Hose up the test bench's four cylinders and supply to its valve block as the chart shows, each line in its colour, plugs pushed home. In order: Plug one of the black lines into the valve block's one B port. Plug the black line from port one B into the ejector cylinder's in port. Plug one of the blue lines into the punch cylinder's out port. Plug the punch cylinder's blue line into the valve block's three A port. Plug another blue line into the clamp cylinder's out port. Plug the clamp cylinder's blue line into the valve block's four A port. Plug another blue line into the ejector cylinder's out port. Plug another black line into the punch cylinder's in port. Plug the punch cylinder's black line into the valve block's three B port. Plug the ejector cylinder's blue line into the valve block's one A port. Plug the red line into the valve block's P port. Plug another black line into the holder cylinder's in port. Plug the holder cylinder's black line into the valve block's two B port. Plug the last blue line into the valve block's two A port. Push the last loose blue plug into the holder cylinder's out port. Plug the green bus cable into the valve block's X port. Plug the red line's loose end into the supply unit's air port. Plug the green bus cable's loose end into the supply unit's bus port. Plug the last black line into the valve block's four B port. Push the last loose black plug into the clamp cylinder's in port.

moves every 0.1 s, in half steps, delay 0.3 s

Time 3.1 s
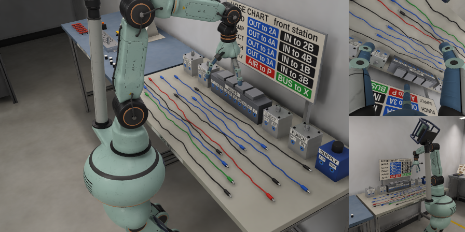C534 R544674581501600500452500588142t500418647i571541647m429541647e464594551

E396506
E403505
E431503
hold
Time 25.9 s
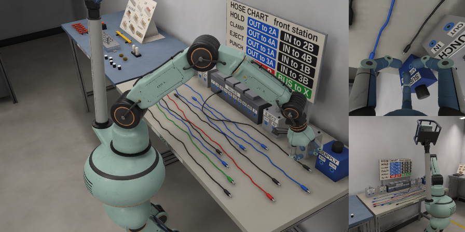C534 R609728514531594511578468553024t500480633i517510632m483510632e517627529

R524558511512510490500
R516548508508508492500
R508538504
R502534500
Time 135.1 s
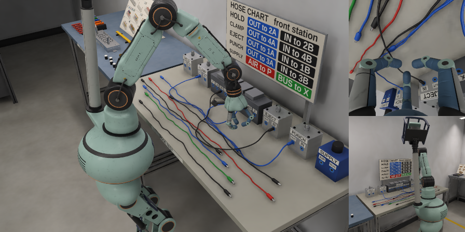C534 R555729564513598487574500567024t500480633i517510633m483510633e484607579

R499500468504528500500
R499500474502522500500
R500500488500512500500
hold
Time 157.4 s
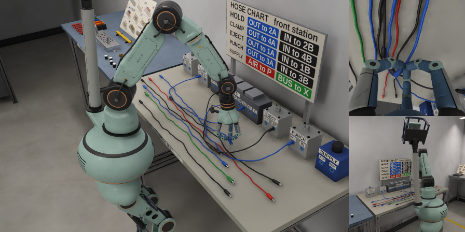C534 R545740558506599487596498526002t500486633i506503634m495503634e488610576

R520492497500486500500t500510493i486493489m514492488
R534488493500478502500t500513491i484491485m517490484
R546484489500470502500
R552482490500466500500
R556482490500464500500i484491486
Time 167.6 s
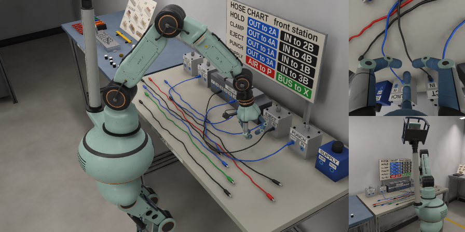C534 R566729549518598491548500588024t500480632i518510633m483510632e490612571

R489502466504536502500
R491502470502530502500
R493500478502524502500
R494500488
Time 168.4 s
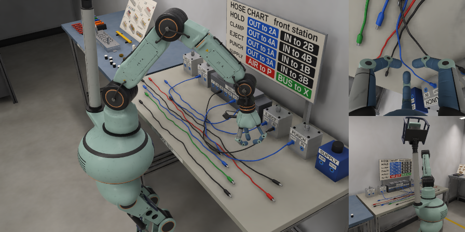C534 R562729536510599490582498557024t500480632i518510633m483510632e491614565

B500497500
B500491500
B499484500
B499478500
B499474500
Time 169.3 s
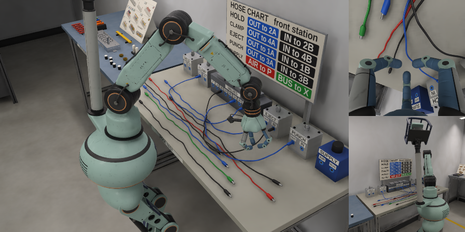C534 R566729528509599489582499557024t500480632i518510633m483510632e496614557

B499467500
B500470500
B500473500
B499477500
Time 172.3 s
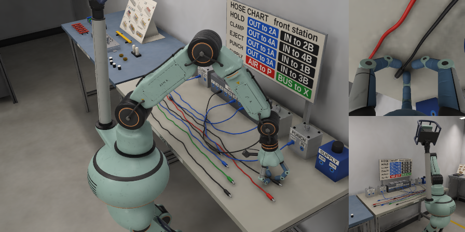C534 R578750505511599491573498568023t500480632i516510631m483510632e518622529

Ri501500501
hold
Rt500505500i496497500m504498500
R500502498500498498500
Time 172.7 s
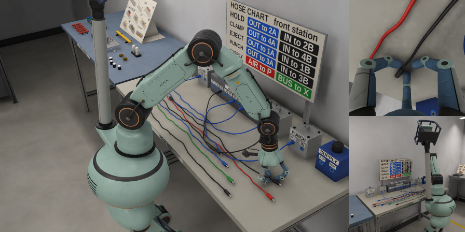C534 R578750505510599491574498568023t500480632i516510632m483510632e518622529

Rt500504500i496497500m504498500
R500502498t500504500i496498500m504498500
R500502498t500504500i496498500m504498500
R498502498t500504500i496498501m504497500
Rt500504500i496498501m504497500
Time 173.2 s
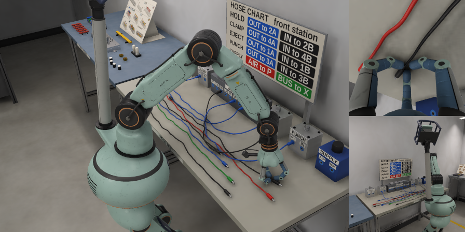C534 R578750505511599491573498568015t500484632i513507632m486508633e518622529

Rt500505500i496497501m504497500
Rt500506500i496497500m505497500
Rt500500499i500499499m505496499
Rm505496499
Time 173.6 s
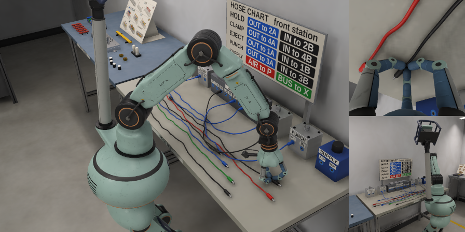C534 R578750505511599491573498568006t500488633i509506633m491506633e518622529

Rt500500498m505495498
R500492500m505496499
R502470500t500502499i498498499m502498498
R504454502t500504497i496497497m504497496
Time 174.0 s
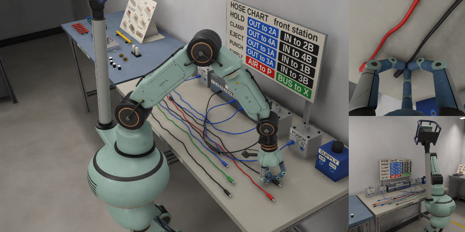C534 R578750505511599491573498568003t500487633i509506633m495504633e518622529

R504450502
R502464502t500504498i497498498m503497497
hold
R500498500
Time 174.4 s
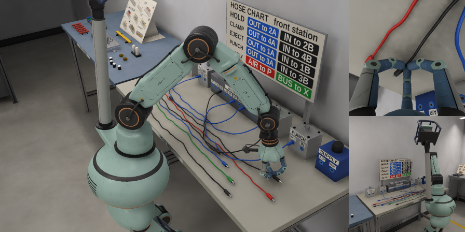C534 R578743505512599491573498568002t500487633i508505632m496503633e515619530

hold
hold
hold
R517498479500492500500t500505497i496497497m504497496
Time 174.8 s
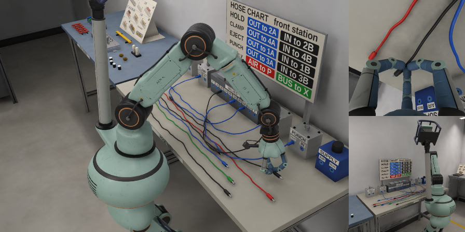C534 R578739505511599491573498568002t500487633i508505632m496503633e512617530

R536496453500484500500t500508495i492495494m509494492
R550494432500478500500t500512492i487492489m513491487
R561494420500474498500t500513491i486491488m514490486
R565492414500472498500
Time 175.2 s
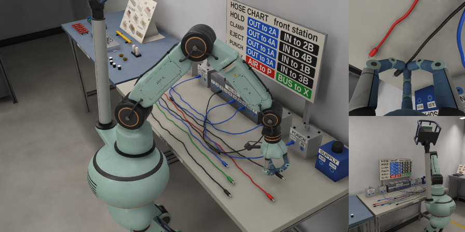C534 R581739502512599491570498571002t500488633i508505632m496503633e513617529

R563492416498472498500
R563492418498470498500t500513491i485491487m516490485
R563492422498468498500t500516488i483489483m518488481
R552494446500466496500t500513491i485491487m516489485
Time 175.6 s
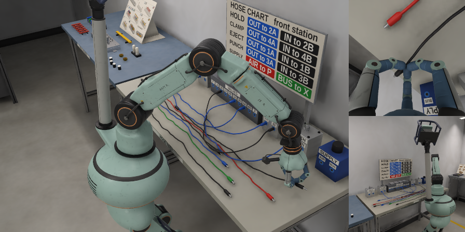C534 R594737484513599494555498584001t500489633i507505632m496503633e519626520

R535494475500466496500t500515488i483489483m519488481
R518494505498464496500t500515489i483489484m518488482
R505496528498464498500t500513491i486491487m516490485
R492498552498464498500t500512491i487491488m515490486
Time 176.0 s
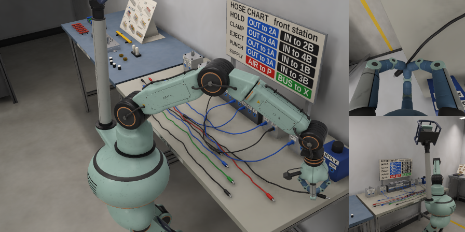C534 R606736471515599498532497595000t500489633i507505632m496504633e525639510

R484498567498464498500
R479498575500464498500
R477498577500464498500
R477498577500464500500
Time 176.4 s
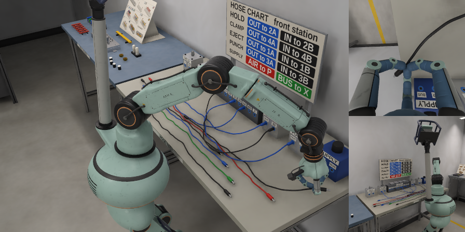C534 R607735479517599501504498600000t500489633i507505632m496504633e525638512

R477498579500462500500
R477500579500462500500t500513491i485491487m516489485
R477500579500464500500t500512491i487492488m515490486
R479500579500464498500
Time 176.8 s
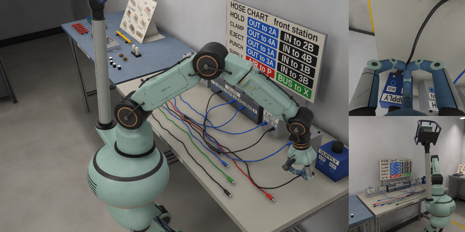C534 R602735496517598505476499597000t500489633i507505632m496503633e522630520

R481500575500466498500
R492504564500472500500
R502512552502480502500
R512518544502490500500
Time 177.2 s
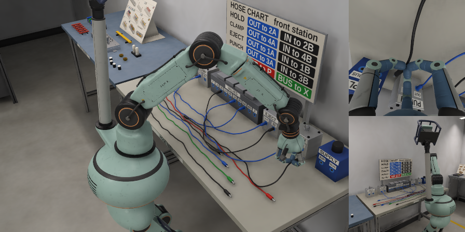C534 R597735514517598509450501587000t500489633i507505632m496503633e519624528

R519518535
R513512520
R504504506500500500500
R500500500
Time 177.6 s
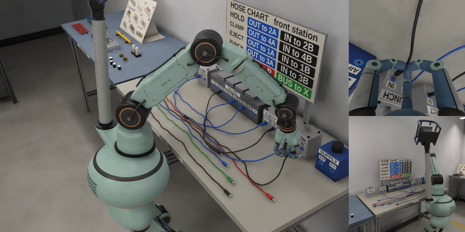C534 R598738525515598511440500580000t500489633i507505632m496503633e520624533

hold
hold
R504502502
R506502506500502500500
R508502508502504500500
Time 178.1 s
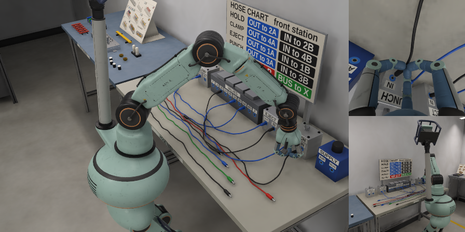C534 R599739527515598511440500580000t500489633i507505632m496503633e521625534

R508502508502504498500
R508502506
R508502508500502500500
R508504508500502500500
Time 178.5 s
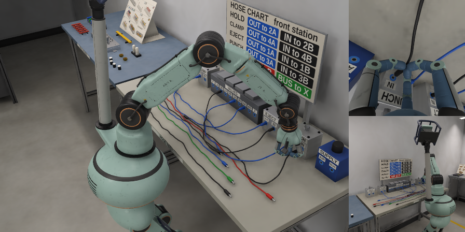C534 R600739527516598511440500580000t500489633i507505632m496503633e522626534

R508506506
R506506506
R506504506
R510500504
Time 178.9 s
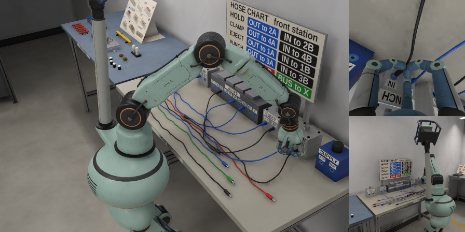C534 R602740530516598512442500582000t500489633i507505632m496503633e523627535

R512498504
R512498504t500514489i484490485m518489482
R500500500t500517487i481488482m520487479
Rt500518486i480488480m521486477
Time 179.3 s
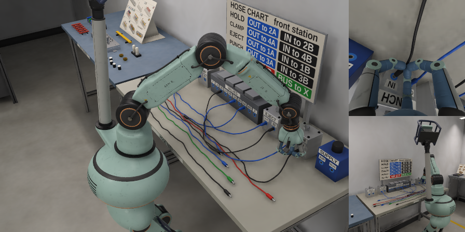C534 R603740530516598512442500582000t500489633i507505632m496503633e524628535

hold
hold
hold
hold
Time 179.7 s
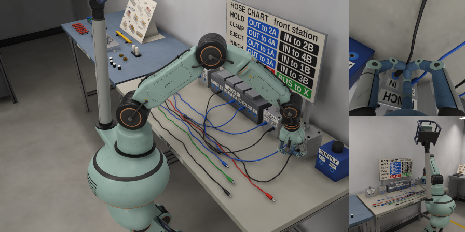C534 R604740531517598512442500582000t500489633i506504632m496503633e524628535

R502498502504500492500t500516488i482489483m520488480
R504498504509502482500t500512491i486492488m515490486
R506498504511502480500
R510500504511502482500t500514490i484490485m518488483
R514500506506502488500t500517487i481488481m520487479
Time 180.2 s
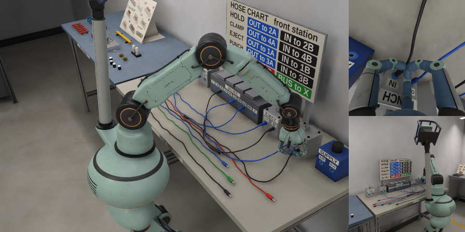C534 R604740531517598512442500582000t500489633i506504632m496503633e523627535

R518500509t500519485i479487478m523486475
R520500511t500520482i477486474m525484471
R524500513t500522481i475485471m526483468
R524502515t500523480i474484469m527483466
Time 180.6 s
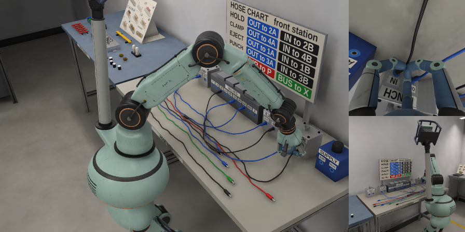C534 R605740531530593519444501583000t500489633i507504632m496504633e521625534

R526500513
R526500515
R524500513
R514500508
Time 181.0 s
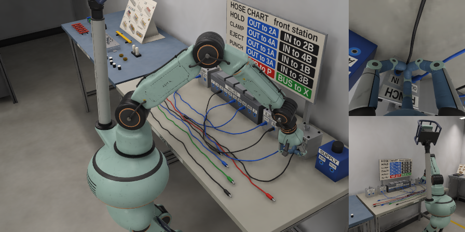C534 R606740532531593519444501583000t500490632i506504632m497504632e522626534

R504500504
R498500500
R492500498
R494500498
